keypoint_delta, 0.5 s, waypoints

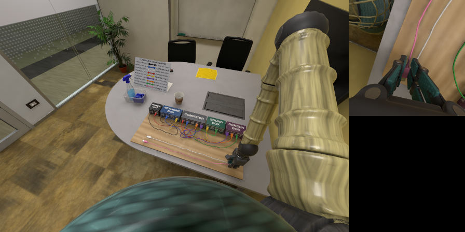R 374 826 312, 0 100 1, 19 -1 98, 14. Camera 890, 0 75 66, 100 0 0

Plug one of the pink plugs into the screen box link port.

R549483569516499512487500483
